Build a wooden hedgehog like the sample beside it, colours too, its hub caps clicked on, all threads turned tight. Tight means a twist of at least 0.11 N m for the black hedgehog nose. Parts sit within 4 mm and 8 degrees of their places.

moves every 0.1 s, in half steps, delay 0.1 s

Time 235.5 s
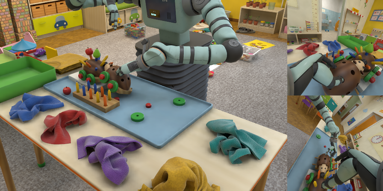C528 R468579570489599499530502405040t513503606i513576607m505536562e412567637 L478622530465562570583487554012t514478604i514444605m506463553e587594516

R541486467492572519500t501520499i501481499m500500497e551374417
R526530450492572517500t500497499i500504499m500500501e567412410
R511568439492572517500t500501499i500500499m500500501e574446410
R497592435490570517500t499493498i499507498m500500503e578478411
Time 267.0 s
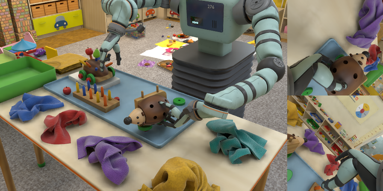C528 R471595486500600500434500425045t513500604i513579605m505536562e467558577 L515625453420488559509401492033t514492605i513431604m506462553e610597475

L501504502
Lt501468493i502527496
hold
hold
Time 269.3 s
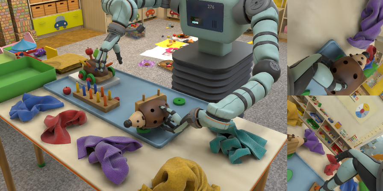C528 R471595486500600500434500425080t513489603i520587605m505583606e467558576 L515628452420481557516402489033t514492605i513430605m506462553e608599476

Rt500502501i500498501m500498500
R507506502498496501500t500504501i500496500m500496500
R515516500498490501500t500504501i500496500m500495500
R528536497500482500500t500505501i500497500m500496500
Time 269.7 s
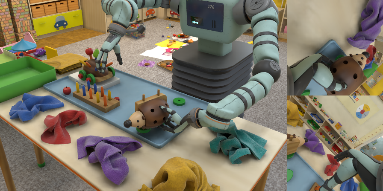C528 R472596486500600499435500424079t513492604i520583606m505584605e467558577 L515628452420481557516402489033t514492605i513430605m506462553e608599476

R544556493500474500500i500497500m500496500
R559576487500464500500t500503500 L501500502
R568592484500456500500t500503500
R567598487499458498500
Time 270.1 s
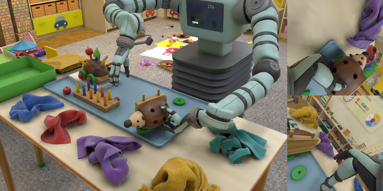C528 R483610483500600500454500411071t513497605i520580606m505580605e468566575 L515628452420481557516402489033t514492605i513430605m506462553e608599476

R557596489499464498500
R544584493498472501500t500504501i500497500m500497500
R528568497498482501500t500501500i501500500m500499500 Lt498472494
R515548500500490500500t500504500i500499500m500498500
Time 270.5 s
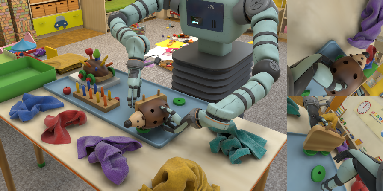C528 R494629480500600500478500403066t513499605i520578606m505579605e473579573 L515628452420481557516402489033t513492605i513430605m506462553e608599476

R505530503t500499500i500501500m500501500
R501512502t500499500
R501504502
hold
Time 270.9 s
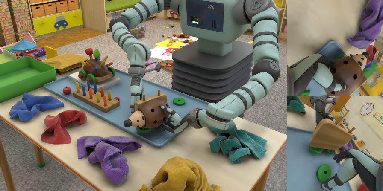C528 R495635480500600500481500402067t513499605i520579606m505579605e474583573 L515628452420481557516402489034t513493605i513431605m506462553e608599476

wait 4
R499500504
hold
R499500504
hold
hold
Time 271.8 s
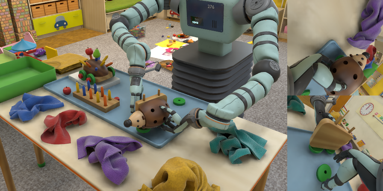C528 R495635480500600500480500402067t513499605i520579606m505579605e474583573 L515628452420481557516402489034t513493605i513431605m506462553e608599476

R501512502
R501524502
R501536502498500499500e508512498
R501542502
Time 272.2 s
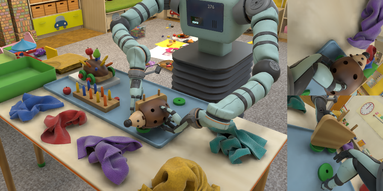C528 R495638480500600500480500402067t513499605i520579606m505579605e475584573 L515628452420481557516402489034t513493605i513431605m506462553e608599476

R499536502
R499524502
R501512502500502500500
hold
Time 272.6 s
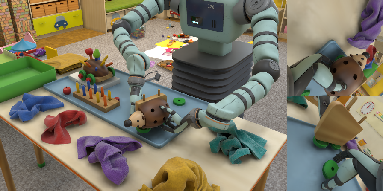C528 R494645480501600500480500402067t513499605i520579606m505579605e477587573 L515628452420481557516402489034t513493605i513431604m506462553e607599476

hold
Ri500498500m500497500
Rt500506500i500493500m500492500
Rt500509500i500489500m500488500
Rt500509500i500489500m500489500
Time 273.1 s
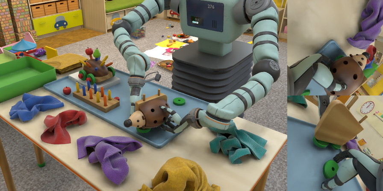C528 R494645480500600500480500402063t513500605i520577606m505576605e477588573 L515628452420481557516402489034t513493605i513431604m506462553e607599476

Rt500509500i500496500m500495500
Rt500500499i500501500m500499500
Rt500501500i500499500m500498500
Rt500505500i500496500m500496499
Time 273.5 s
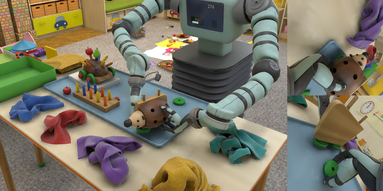C528 R495645480500600500480500402049t513507605i520569606m505569606e477588573 L515628452420481557516402489034t513493605i513431604m506462553e607599476

Rt500509500i500495500m500495499
R501492502
R502482501t500511499i499494499m500493499
R503462497
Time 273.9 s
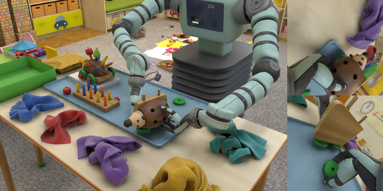C528 R494644480500600500480500402047t513508605i520567606m505567605e477587573 L515628452420481557516402489034t513493605i513431604m506462553e607599476

R502442493500498500500
R503420489t501511499
R508402481500498500500
R509390473
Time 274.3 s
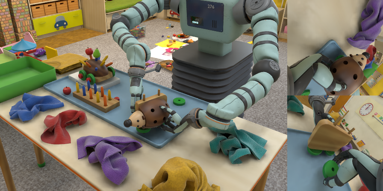C528 R495632478500600499480500402046t513507605i520566605m505566605e475581571 L515628452420481557516402489034t513493605i513431604m506462553e608599476

R510388466500498500500
R514392457500498500500e528430456
R516406450500498500500
R516436450500498500500
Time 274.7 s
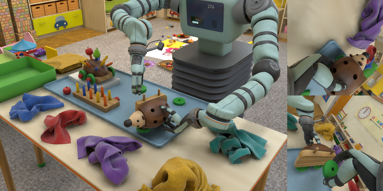C528 R497608470500600500482500402046t513507605i520567605m505566605e478567564 L515628452420481557516402489034t513493605i513431604m506462553e608599476

R516468452500498500500
R513496462 L499500504
R507516473
R503524489
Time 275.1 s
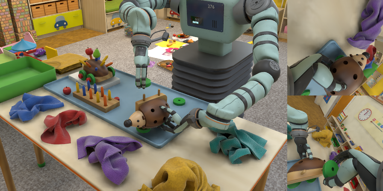C528 R500599459501600501483501401046t513507605i520567605m505566605e489561554 L515628452420481557516402489034t513493604i513431604m506462553e607599477

R502522499
hold
R500504506
hold
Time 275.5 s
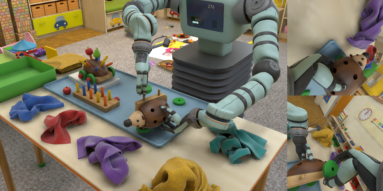C528 R501603456501600500483501401046t513507605i520567605m505566605e491563553 L515628452420481557516402489034t513493604i513431605m506462553e608599477

hold
hold
R501500504500498500500
hold
R501504502499500504500
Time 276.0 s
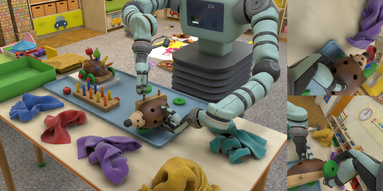C528 R501603457500600500484500401046t513507605i520567605m505566605e491563553 L515628452420481557516402489034t512493604i513431605m506462553e608599476

R502508501500500506500
R503510503501500504500
R501510504
R499512504
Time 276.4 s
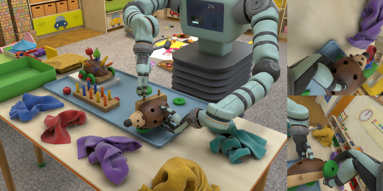C528 R501605456498600501484500401046t513507605i520567605m505566605e492564552 L515628452420481557516402489034t512493604i513431605m506462553e608599477

R499512504
hold
hold
R502504506
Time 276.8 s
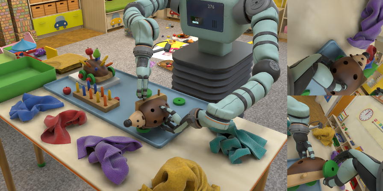C528 R501607456497600501484500401046t513507605i520567605m505566605e492565552 L515628452420481557516402489034t513493604i513431605m506462553e607599476

hold
R499502504
R499502504
hold
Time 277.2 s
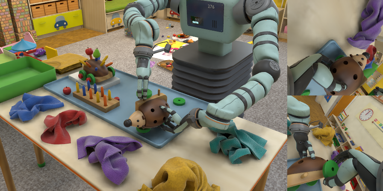C528 R501607456497600501484500401046t513507605i520567605m505566605e492565552 L515628452420481557516402489034t512493604i513431605m506462553e608599477

hold
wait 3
R500500506
hold
hold
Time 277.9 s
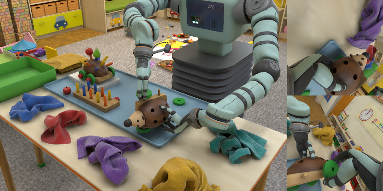C528 R501607456497600501484500401046t513507605i520567605m505566605e492565553 L515628452420481557516402489034t512493604i513431605m506462553e608599477

hold
R501510504
R500520506
R500522506
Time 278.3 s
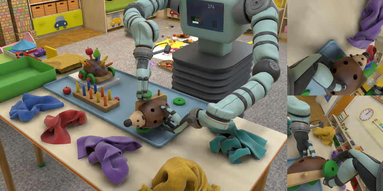C528 R501609456498600501484501401046t513507605i520567605m505566605e492566553 L515628452420481557516402489034t512493604i513431605m506462553e608599477

R499516504498498501500 Lt498471494i503524497
R499508504
hold
Rt499511499
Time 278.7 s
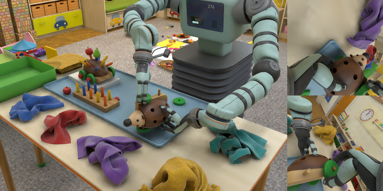C528 R501612457497600500485500401046t513507605i520567605m505566605e492568553 L515628452420481557516402489034t512493604i513431605m506462553e608599477

R501502504
hold
hold
Rt500508500i500496500m500495499
Rt500503500i500499500m500498500
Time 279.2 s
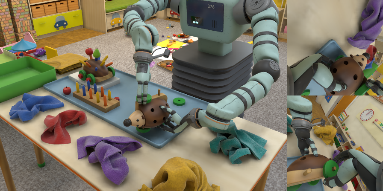C528 R501612457497600500485500401047t512507604i520567605m505566605e492568553 L515628452420481557515402488034t512493604i514431605m506462553e607599476

Rt500499500i500501500m500501500
Rt500499500i500502500
Rt500498500i500502500m500502500
Rt500498500i500503500m500503500
Rt500495500i500507500m500507500
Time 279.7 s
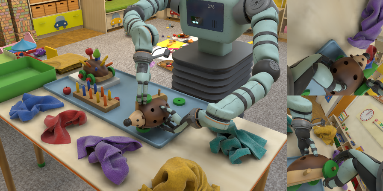C528 R501612457497600500485500401051t512505604i520569605m505568605e492568553 L515628452420481557516402488034t512493604i514431605m506462553e607599476

Rt500492500i500510500m500511500
Rt500495500
Ri500505500 Lt500471494
hold
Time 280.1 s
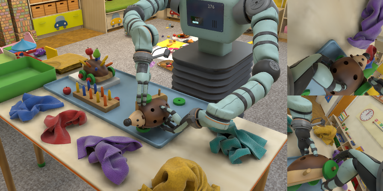C528 R501612457497600500485500401068t512498604i520578606m505579606e492568553 L515628452420481557516402488034t512493604i514431605m506462553e607599476

hold
R501498504
R503494505
R508488508
R527484516500496500500
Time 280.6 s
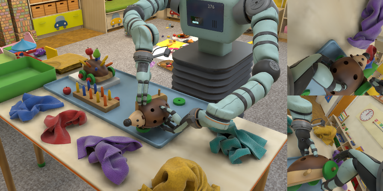C528 R501611457497600500485500401069t512498604i520580606m505580605e492567553 L515628452420481557516402488034t513493604i514431605m506462553e607599476

R548482525499490498500
R570486540499484498500
R586492554499482498500e480494511
R592504569501478498500
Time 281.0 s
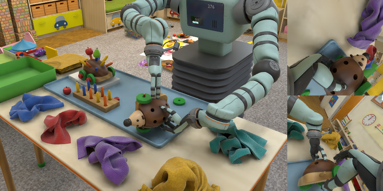C528 R513608463498600499493499400069t512498604i520580606m505580605e488567555 L515628452420481557516402488034t513493604i514431605m506462553e607599477

R587516581502476499500
R576530592501476498500
R562542602501476498500
R545550608501474498500
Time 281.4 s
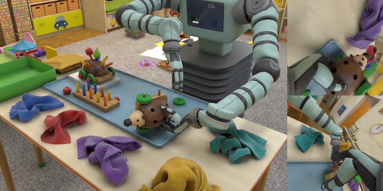C528 R531612480499600499510499401069t512498604i520580606m505580605e482569560 L515628452420481557516402488034t513493604i514431605m506462553e607599477

R531556610501476498500
R518562601503478497500
R508566587504482499500
R503562565502486499500
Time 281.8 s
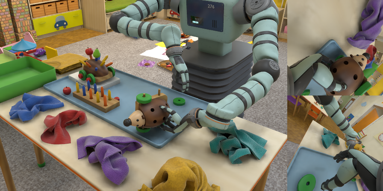C528 R537624502500600499527499404069t512498604i520580606m505580605e474578571 L515628452420481557516402488034t513493604i514431605m506462553e607599477

R501552543
R500540523500496500500
R502526508
R501514502
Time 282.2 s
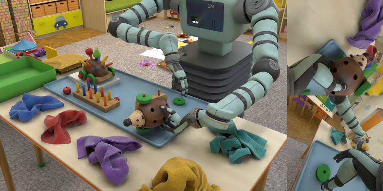C528 R538634510500600499532499405069t512498604i520580606m505580605e472586578 L515628452420481557516402489034t513493604i514431605m506462553e607599477

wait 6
R501502502
hold
hold
hold
R500512500
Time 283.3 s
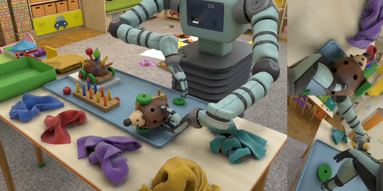C528 R538635510500600500532500405069t512498604i520580606m505580605e473587579 L515628452420481557516402488034t513493604i514431605m506462553e607599477

R502524499 Lt501471494
R502536499500502500500
R500544500
R500536500
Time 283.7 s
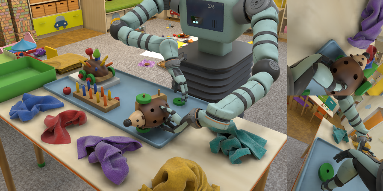C528 R538639509500600500532500405069t512498604i520580606m505580605e474590579 L515628452420481557516402489034t514493604i514431605m506462553e607599477

R501524502
R501512504
hold
hold
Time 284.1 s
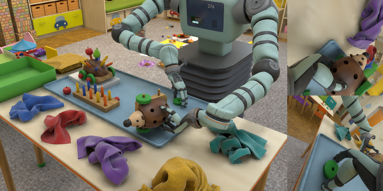C528 R538645509500600500532500405069t512498604i520580606m505580605e475594580 L515628452420481557516402489034t514493604i514431605m506462553e607599477

hold
Rt501506500i500495500m500495500
Rt501511500i500490500m500489500
Rt500512500i500489500m500488500
Rt500503500i500499500m500496500
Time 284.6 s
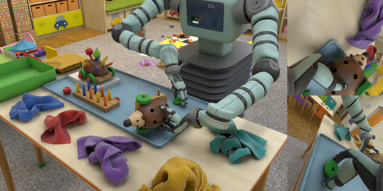C528 R538645509500600500532500405055t513506605i520573606m505573606e475594580 L515628452420481557516402489034t514493604i514431605m506462553e607599477

Rt500505500i500499500m500498500
Rt500509499i499497499m500497499
Rt500511499i499494500m500495499
hold
R500496500t501511499i500494500m500492499
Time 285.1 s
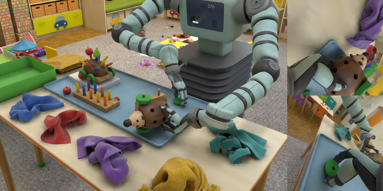C528 R538645509500600500532500405047t513510604i520570605m505570605e475594580 L515628452420481557516402489034t514493604i514431605m506462553e607599477

R500488500
R494474491m500493499
R486458479
R477440460
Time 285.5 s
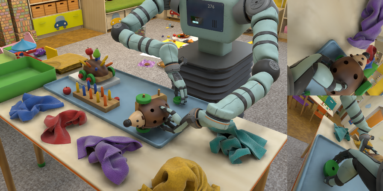C528 R537642508500600500532500405046t513510604i520569606m505569605e475592579 L515628452420481557516402489034t514493604i514431605m506462553e607599477

R468424440501498502500
R460416428
R458412420
R455410417
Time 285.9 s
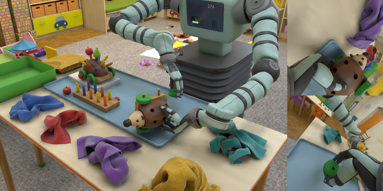C528 R530626495499600501532501405046t513510604i520569606m505569605e474579572 L515628452420481557516402489034t514493604i514431605m506462553e607599477

R454410417499498502500
R456418420
R461432430
R467456445499498502500
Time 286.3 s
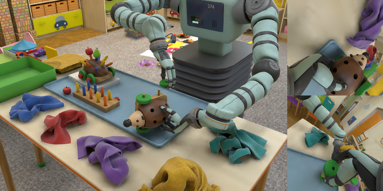C528 R520607477499600501533501406046t513510604i520569606m505569605e478566563 L515628452420481557516402489034t514493604i514431605m506462553e607599477

R476484463
R487504481
R494516493
R498516501
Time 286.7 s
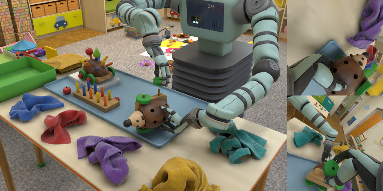C528 R515602467498600501535502406046t513510604i520569606m505569605e484563558 L515628452420481557516402489034t514493604i514431605m506462553e607599477

R499510504
hold
hold
R501500504
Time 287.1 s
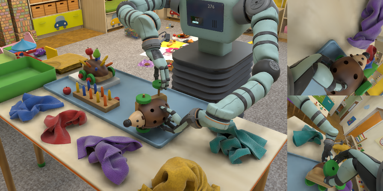C528 R515604467497600500534501406046t513510604i520569606m505569605e484564558 L515628452420481557516402489034t514493604i514431605m506462553e607599477

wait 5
R500500506
hold
hold
hold
R498504501502500499500
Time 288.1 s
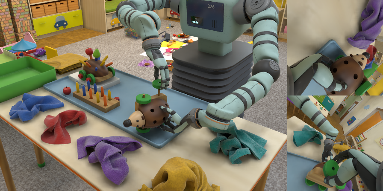C528 R515604467497600500534501406046t513510604i520569606m505569605e484564558 L515628452420481557516402489034t514493604i514431605m506462553e607599477

R496508499504500499500
R498510499 Lt499471494
R501512502
R499514504
